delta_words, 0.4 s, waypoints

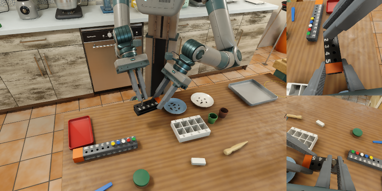R -1 456 535, 30 74 -60, -89 -1 -45, 13. L 64 511 563, -51 82 -26, -45 0 89, 40. Camera 608, 0 64 77, 100 -1 0

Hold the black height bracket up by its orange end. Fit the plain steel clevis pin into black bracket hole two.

R left 1 down 9 tipaway 0 close 1 L up 1 tipaway 0 close 10
